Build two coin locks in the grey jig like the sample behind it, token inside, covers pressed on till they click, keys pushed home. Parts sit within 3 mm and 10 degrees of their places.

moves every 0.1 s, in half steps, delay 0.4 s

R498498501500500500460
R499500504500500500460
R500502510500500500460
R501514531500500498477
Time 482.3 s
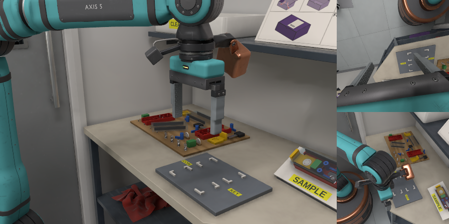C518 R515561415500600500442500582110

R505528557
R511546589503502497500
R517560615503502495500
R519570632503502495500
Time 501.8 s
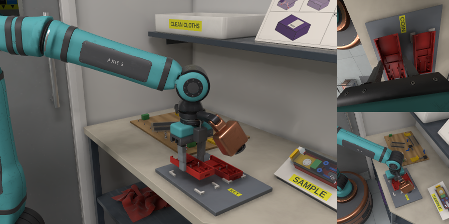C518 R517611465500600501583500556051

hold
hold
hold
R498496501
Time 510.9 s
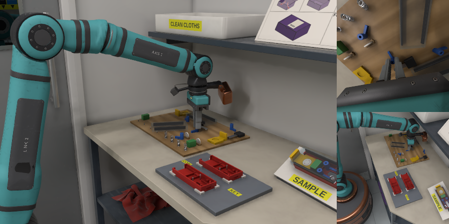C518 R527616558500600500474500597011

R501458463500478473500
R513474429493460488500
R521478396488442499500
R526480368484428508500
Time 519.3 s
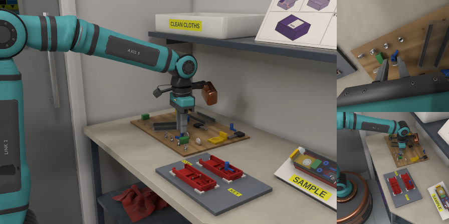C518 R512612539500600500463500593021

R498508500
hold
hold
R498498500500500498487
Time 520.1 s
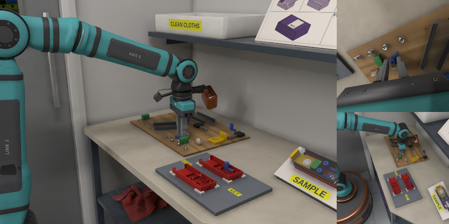C518 R512616540500600500463500593021

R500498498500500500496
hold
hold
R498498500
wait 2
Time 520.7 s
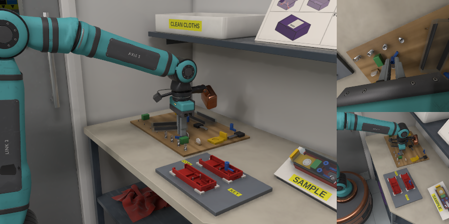C518 R513616540500600500462500593012

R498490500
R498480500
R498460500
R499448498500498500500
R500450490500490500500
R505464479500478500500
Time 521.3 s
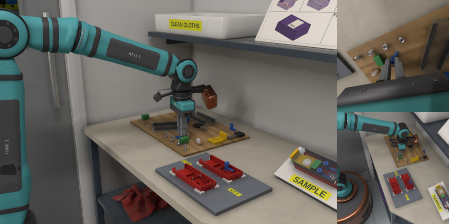C518 R513614540500600500463500593012

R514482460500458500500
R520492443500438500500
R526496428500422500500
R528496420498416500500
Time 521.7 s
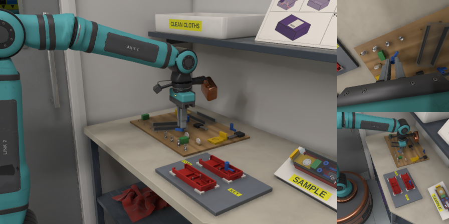C518 R513607538500600500457500590012

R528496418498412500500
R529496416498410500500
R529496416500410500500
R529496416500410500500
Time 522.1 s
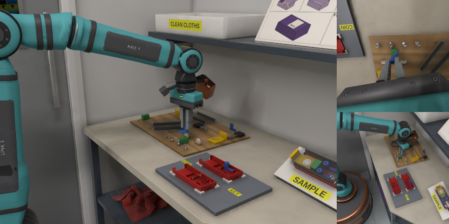C518 R517606526500600501422500563012

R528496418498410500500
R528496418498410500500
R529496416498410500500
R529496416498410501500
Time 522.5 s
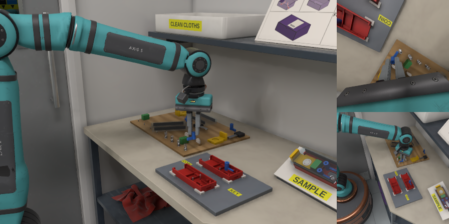C518 R523605511500600501401500511012

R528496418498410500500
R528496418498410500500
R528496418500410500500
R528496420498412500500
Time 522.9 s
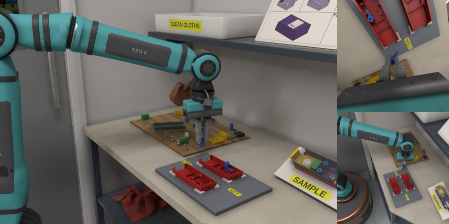C518 R528605496500600501410500456012

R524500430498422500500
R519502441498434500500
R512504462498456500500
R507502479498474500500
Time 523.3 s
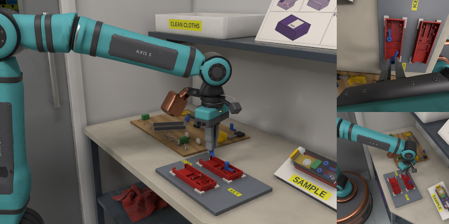C518 R534605481500600501448501414012

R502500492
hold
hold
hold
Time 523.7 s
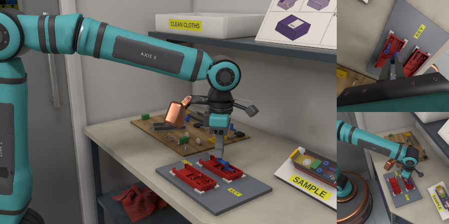C518 R537606473500600500478500402012

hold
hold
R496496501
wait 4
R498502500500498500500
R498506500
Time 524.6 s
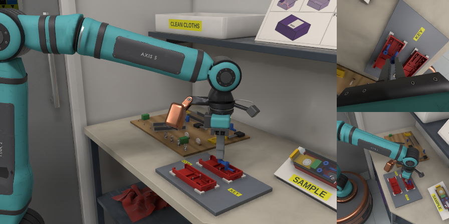C518 R537606473500600500480500402012

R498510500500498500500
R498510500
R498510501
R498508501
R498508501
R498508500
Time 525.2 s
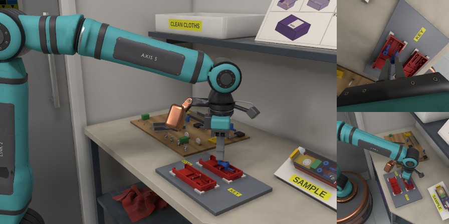C518 R537607473500600500481500402012

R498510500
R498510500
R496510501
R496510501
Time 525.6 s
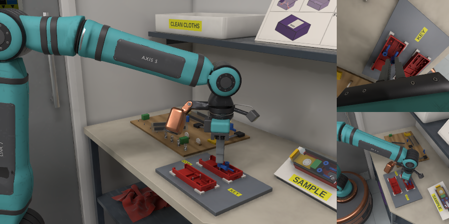C518 R537610473500600500481500402012

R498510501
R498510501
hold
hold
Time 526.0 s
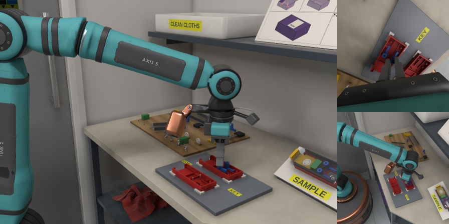C518 R537612473500600500481500402012

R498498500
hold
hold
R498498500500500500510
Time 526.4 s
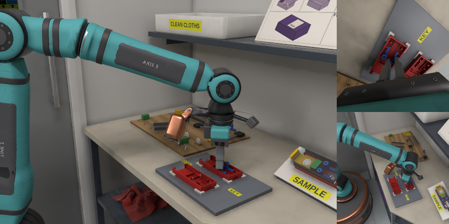C518 R537614473500600500481500402012

R498498501500500500505
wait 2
R498492500
R498486500
R498476501
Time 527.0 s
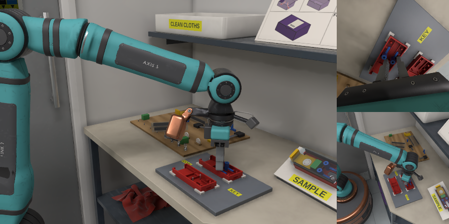C518 R537614473500600500481500402017

R497470505
R493472521500498498500
R489482545500496498500
R485492579503494497508
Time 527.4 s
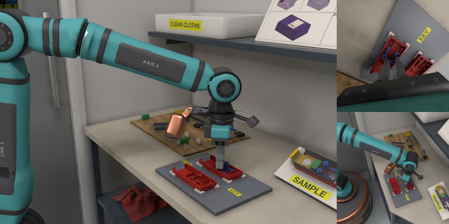C518 R537612473500600500481500402017

R481498613503492495500
R477500634503490495500
R474500646504488493500
R475500650506488493500
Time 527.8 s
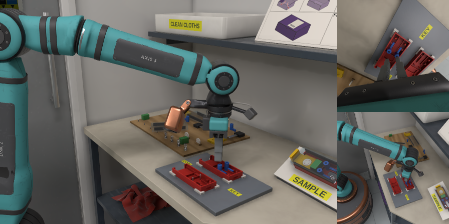C518 R536609480501600500483500402018

R475498652506488493500
R475498652506488493500
R475498652504488493500
R475500652504488493500
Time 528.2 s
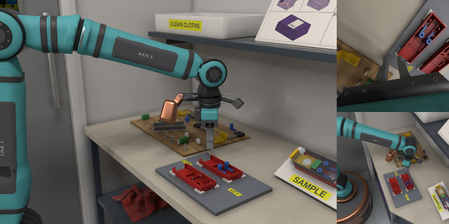C518 R532609505505600502489503401025

R475500652506488493500
R475500652506488493500
R475498652506488493500
R475500650504488493500
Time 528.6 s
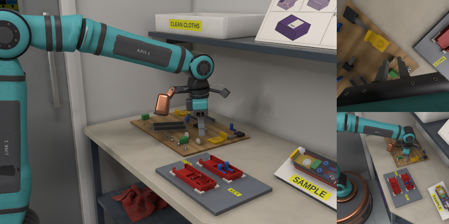C518 R528609533509600504497505400025

R475500650504488493500
R478500641504488493500
R480502623503490495500
R484504591503492497500
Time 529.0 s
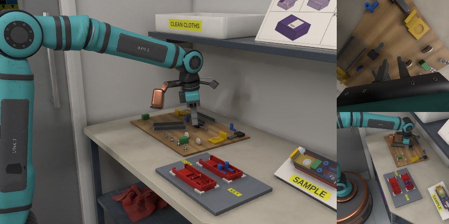C518 R524610560512599507504507400025

R490504557
R495500528
R498500510502498499500
hold
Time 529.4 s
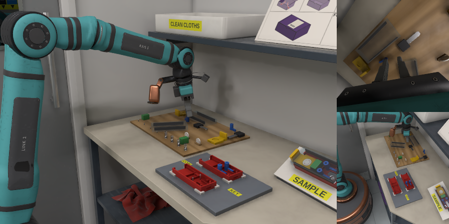C518 R520610583516598509510507401025

R499498498
hold
hold
hold
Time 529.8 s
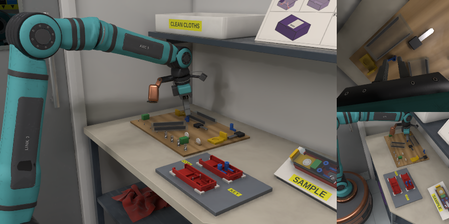C518 R520611587516598510512508401025

hold
R501498496
hold
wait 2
R499500498498496501500
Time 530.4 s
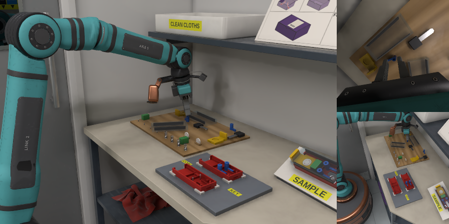C518 R520611586516598510512509401025

R499504498495494505500
R499512498491494512500
R498518500487496518500
R500518500486498521500
R500516500487500519500
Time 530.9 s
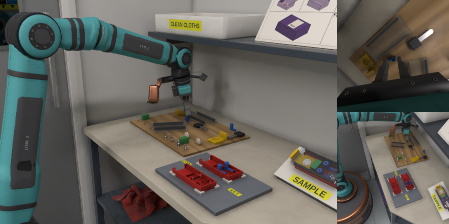C518 R520611586516598510513508401025

R500510498493500513500
R499504498496500507500
hold
R499498498
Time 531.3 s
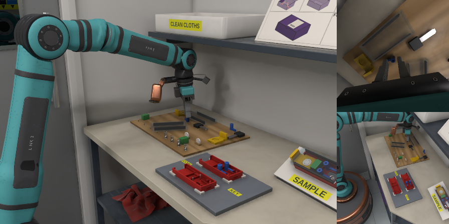C518 R520615586504600503515502401025

hold
R499498498500500500483
hold
hold
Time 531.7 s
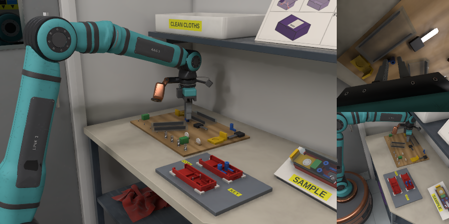C518 R520616586500600500515500401025

hold
hold
R498498500500500500496
hold
hold
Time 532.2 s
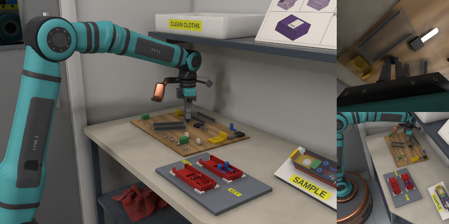C518 R520616586500600500515500401011

hold
R500494498503500497500
R499488498504500493500
R497474495513500482500
R493462494520500470500
R492454492528502460500
R491454485531506456500
R494464468531518466500
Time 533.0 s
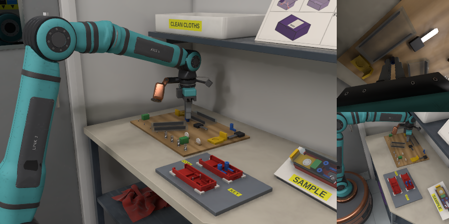C518 R520615586502600501515501401011

R497476444527534484500
R503486414522554503500
R504492390520570517500
R504496375519580525500
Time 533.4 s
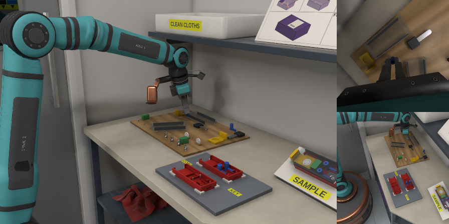C518 R519608584526595517514514402011

R503496369518584527500
R503496369518584529500
R503496369516586527500
R503498369514586526500
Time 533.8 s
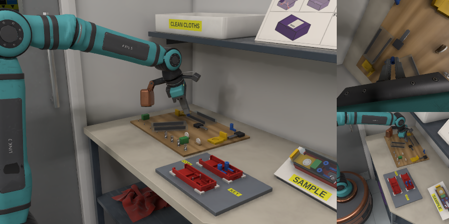C518 R519605569531593521479528406011

R504498367512588526500
R504496367511588523500
R504496367509588523500
R503496369507588520500
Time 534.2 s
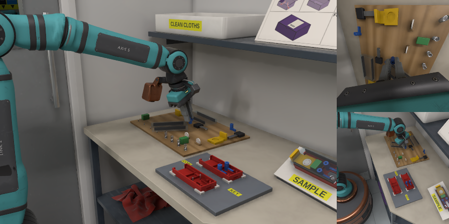C518 R520605545524596517430529435011

R503496369505588520500
R503496369503588519500
R503498369502590519500
R503498369500590518500
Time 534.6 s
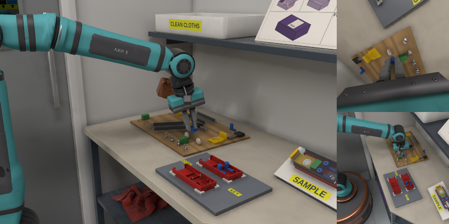C518 R521605521517598513403519485011

R503496369498590516500
R503496369496588516500
R502498373495586513500
R503502386495578511500
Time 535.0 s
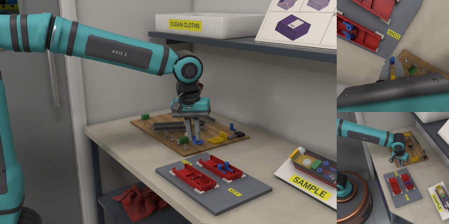C518 R522605497510599508409506540011

R503504406494566509500
R501504436495544505500
R500502465495524503500
R499500485
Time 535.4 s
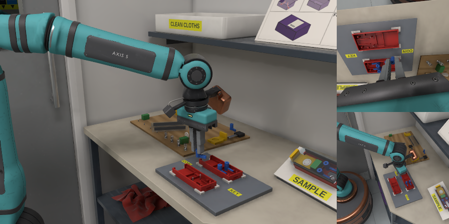C518 R522605474503600503444499583011

hold
R500498500500500500500
hold
hold
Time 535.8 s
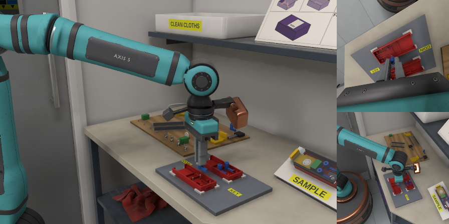C518 R523606463500600500468500595011

hold
hold
R496496501
R495496503
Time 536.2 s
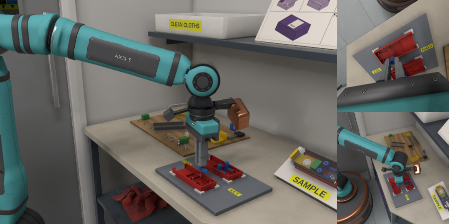C518 R523606462500600500468500595011

hold
hold
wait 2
R498502500
R498506500
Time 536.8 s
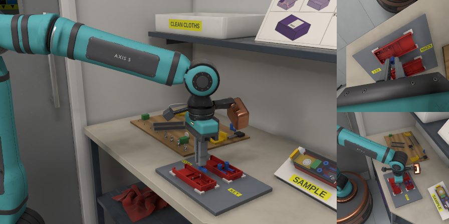C518 R523606463500600500468500595011

R498510501
R498510501
R496510501
R496510499
R498510500
R498510500
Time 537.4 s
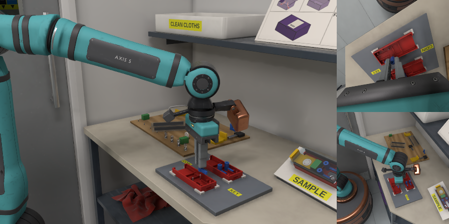C518 R523608463500600500468500595011

R498510501
R498510501
R498510501
R498510500
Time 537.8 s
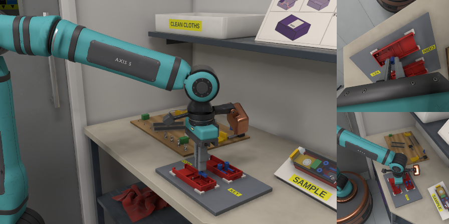C518 R523610463500600500468500595011

R498510500
R498508500
hold
R496500501
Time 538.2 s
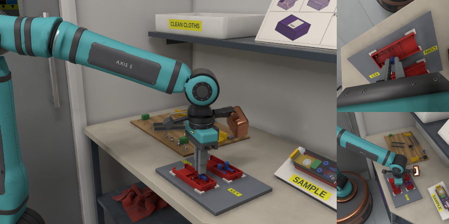C518 R523612463500600500468500595011

hold
R498498501
hold
hold
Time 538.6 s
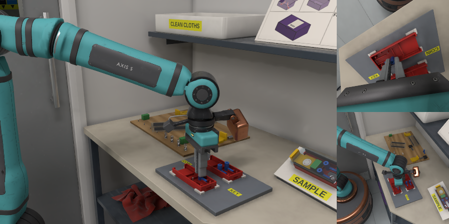C518 R523614463500600500468500595011

hold
R498498500500500500510
R498498500500500500506
hold
hold
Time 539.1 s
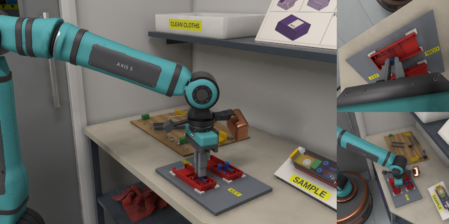C518 R523614463500600500468500595011

hold
hold
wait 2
R498494501
R496486501
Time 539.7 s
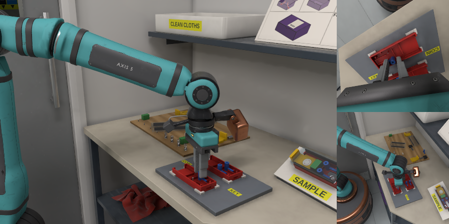C518 R523614463500600500468500595021

R498476501
R499468504500502498500
R504470516500512498500
R510480535503526497500
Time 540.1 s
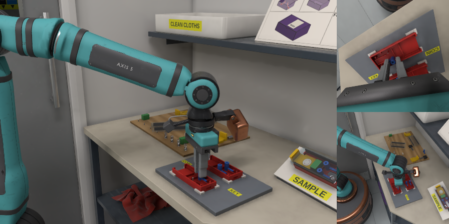C518 R523614463500600500468500595017

R520492561505546495507
R532496586508564492500
R540496607511578490500
R542496615515584491500
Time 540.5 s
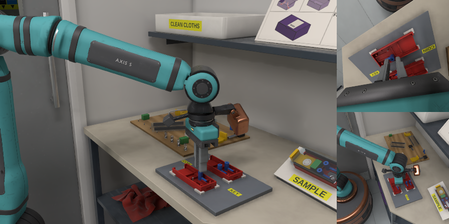C518 R523609464501600501472500596017

R541496619516588492500
R541496617518588492500
R543496620520588493500
R543496620522586495500
